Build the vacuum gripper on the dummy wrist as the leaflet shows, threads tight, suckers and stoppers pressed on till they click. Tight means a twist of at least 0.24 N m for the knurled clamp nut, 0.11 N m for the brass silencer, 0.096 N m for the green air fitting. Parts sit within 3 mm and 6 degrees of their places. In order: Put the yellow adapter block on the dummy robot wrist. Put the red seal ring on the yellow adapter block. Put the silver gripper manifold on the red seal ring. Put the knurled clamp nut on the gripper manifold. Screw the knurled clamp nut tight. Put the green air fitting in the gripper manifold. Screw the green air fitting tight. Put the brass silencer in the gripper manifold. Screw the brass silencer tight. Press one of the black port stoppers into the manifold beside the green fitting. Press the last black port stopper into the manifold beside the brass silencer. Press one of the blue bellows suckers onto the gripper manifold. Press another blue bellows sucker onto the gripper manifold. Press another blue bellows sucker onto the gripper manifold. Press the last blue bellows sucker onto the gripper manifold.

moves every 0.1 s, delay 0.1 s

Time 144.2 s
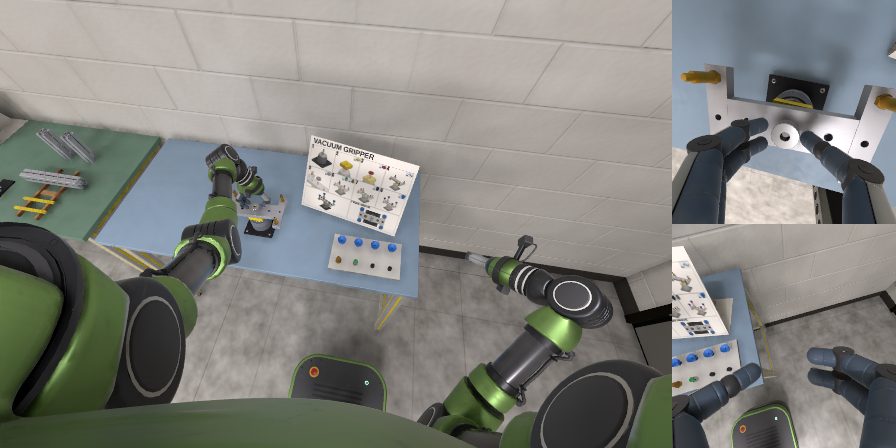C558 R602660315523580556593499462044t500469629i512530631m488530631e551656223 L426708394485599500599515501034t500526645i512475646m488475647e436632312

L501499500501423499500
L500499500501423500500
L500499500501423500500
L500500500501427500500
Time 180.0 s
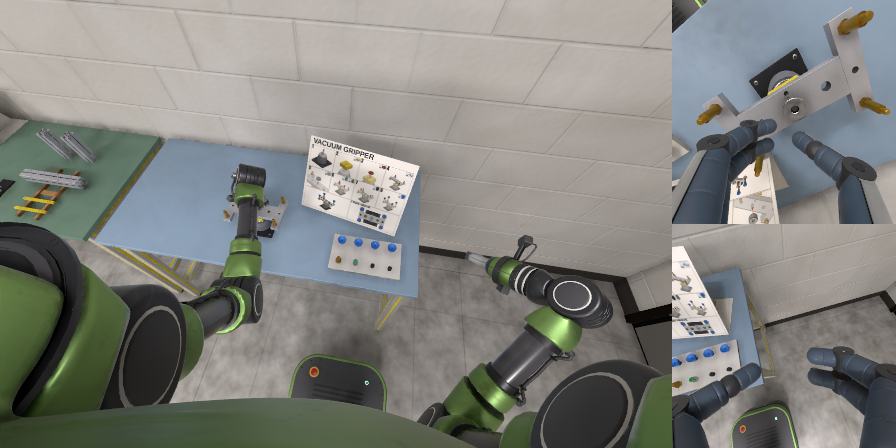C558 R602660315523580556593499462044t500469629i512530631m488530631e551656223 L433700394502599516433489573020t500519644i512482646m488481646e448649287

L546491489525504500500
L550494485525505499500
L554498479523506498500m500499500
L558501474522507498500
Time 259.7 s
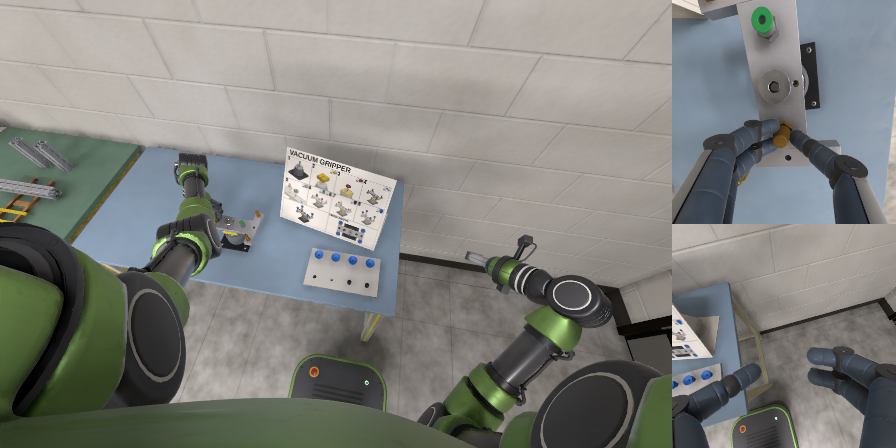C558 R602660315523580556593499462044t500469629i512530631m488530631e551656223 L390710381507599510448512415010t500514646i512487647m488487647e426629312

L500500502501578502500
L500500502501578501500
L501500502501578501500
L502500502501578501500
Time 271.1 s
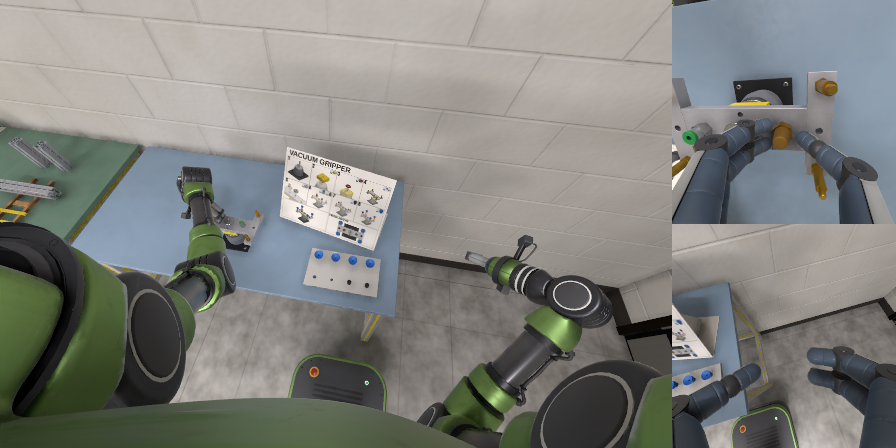C558 R602660315523580556593499462044t500469629i512530631m488530631e551656223 L390710381511599497405512529025t500522646i512480647m488480647e432642297

L500500498500475503500
L500500499500484503500
Lt500496500i500505500m500504500
L501499499t500495500m500505500
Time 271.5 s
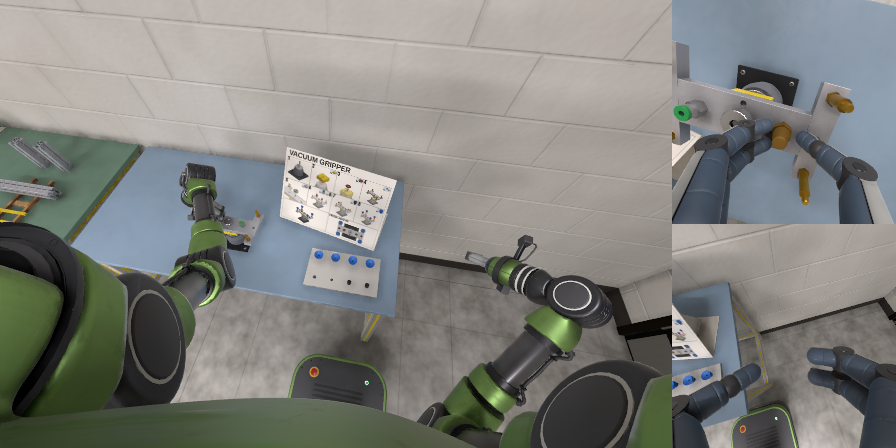C558 R602660315523580556593499462044t500469629i512530631m488530631e551656223 L390710381509600499401509504025t500522646i512480647m488480647e432641300

Lt500495500i500506500m500505500
Lt500495500i500506500m500505500
Lt500495500i500506500m500505500
Lt500499500i500500499m500505500
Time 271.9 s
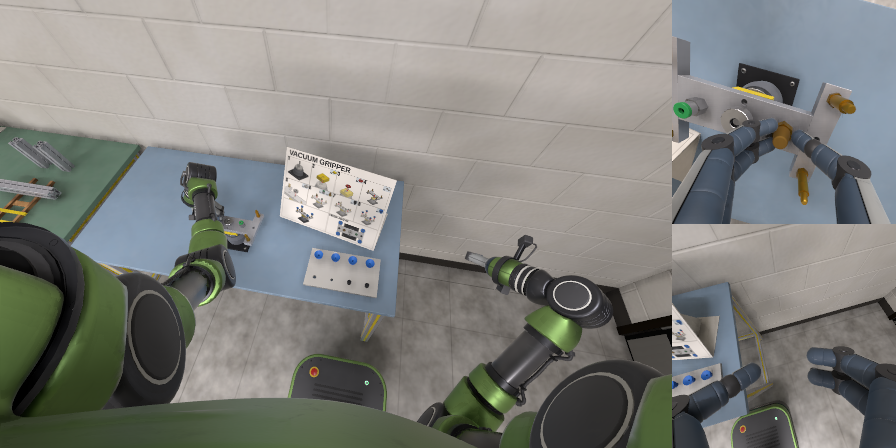C558 R602660315523580556593499462044t500469629i512530631m488530631e551656223 L390710381509600500400509502014t500516646i512485648m488485647e432640300

Lt500494498i500506498m500504499
Lt500493497m500504498
Li500507498m500504498
L500500499500505500500m500505498
L500500499500511500500
L500500499501515500500
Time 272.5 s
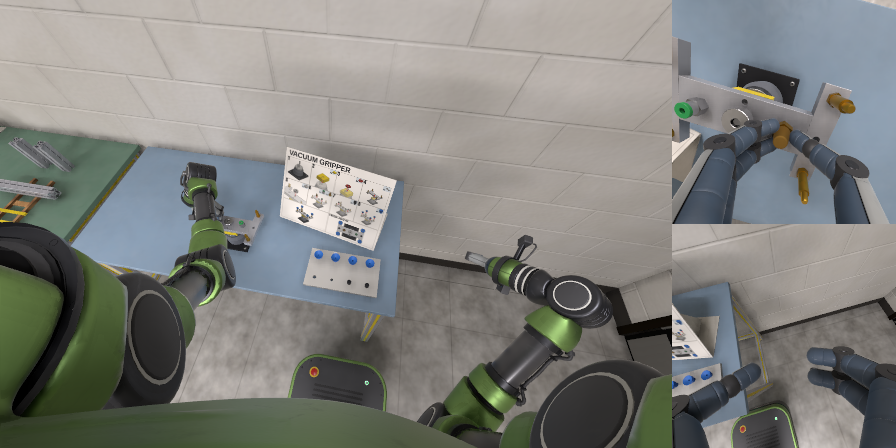C558 R602660315523580556593499462044t500469629i512530631m488530631e551656223 L390710381509600499400509503010t500514645i512486647m488486647e432640300

L500500498501517500500m500504498
L500500498500517500500t500494498m500505498
L500500498500516500500t500493498i500507498
L500500498500515500500i500508497m500506497
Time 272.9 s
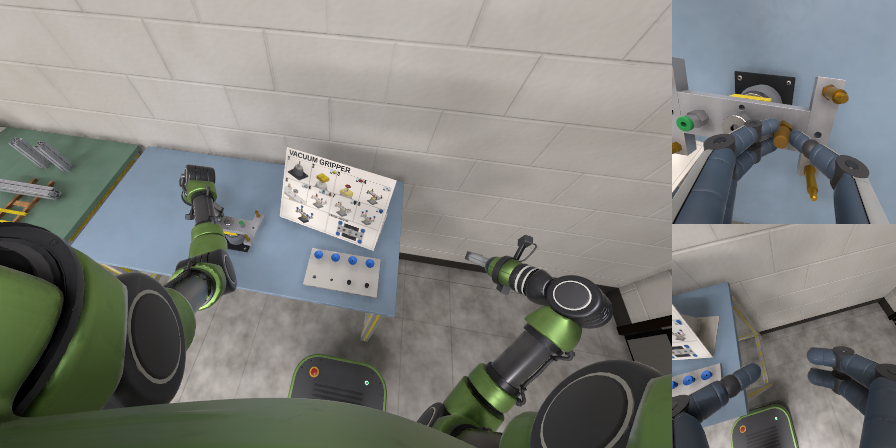C558 R602660315523580556593499462044t500469629i512530631m488530631e551656223 L390710381509600498402509520010t500514645i512486647m488487647e432642298

L500500498500514500500t500492497i500509497m500507497
L500500498500513501500
L500500498500511501500t500491496i500510496m500508497
L500500498500508500500
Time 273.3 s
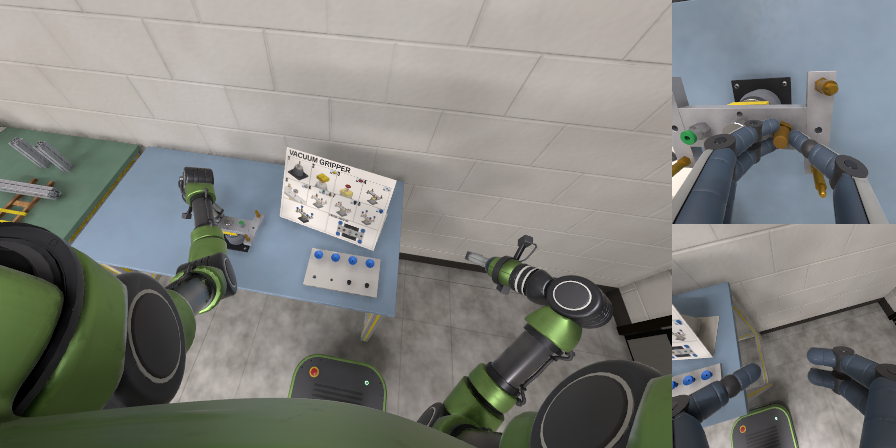C558 R602660315523580556593499462044t500469629i512530631m488530631e551656223 L390710381508600497407509534009t500513645i512487647m488486646e432643296

Lt500489496i500511496m500510497
hold
Lt500488495i500513495m500511496
hold
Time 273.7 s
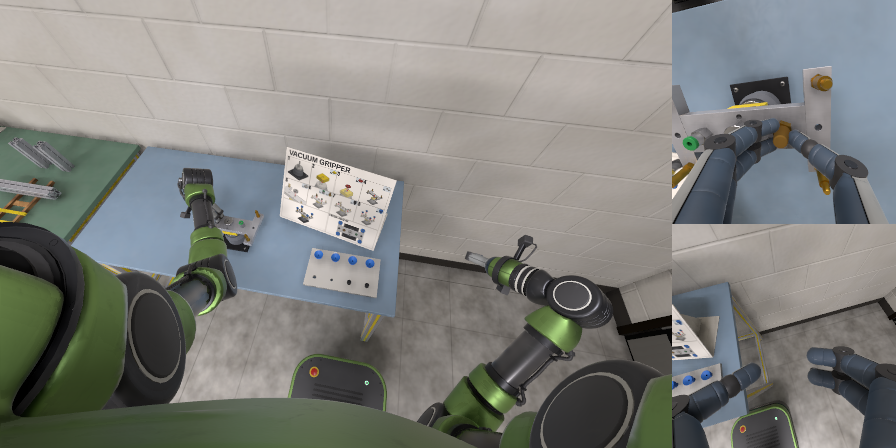C558 R602660315523580556593499462044t500469629i512530631m488530631e551656223 L390710381508600497409509540009t500512644i512486647m488487647e432643296

Lt500486494i500514494m500512495
Lt500488495i500512495m500510496
Lt500497498i500505497m500503498
Lt500506500i500496499m500496499
Lt500509501i500493499m500493500
Lt500510501i500492500m500492500
Lt500507501i500495500
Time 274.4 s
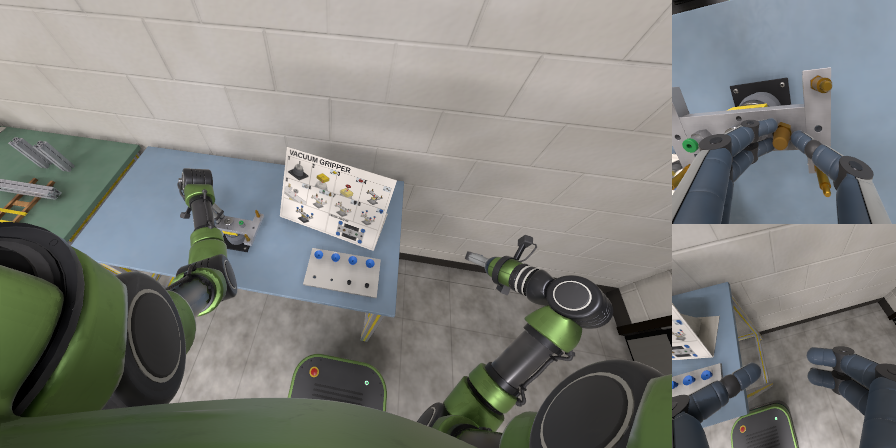C558 R602660315523580556593499462044t500469629i512530631m488530631e551656223 L390710381508600496409509541018t500518645i512483646m488483646e433643295

Lt500502500m500498500
hold
Lt500499500
hold
L500499499
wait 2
L500499499500495500500
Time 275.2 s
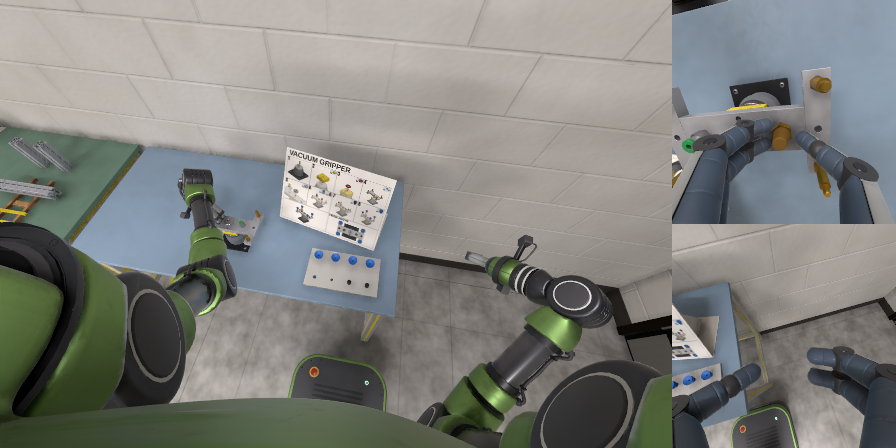C558 R602660315523580556593499462044t500469629i512530631m488530631e551656223 L390710381508600496409509541025t500522645i512479646m488479646e433643296

L500499500500490501500
L501499500500482501500
L501499499500476500500
L501499499500476500500
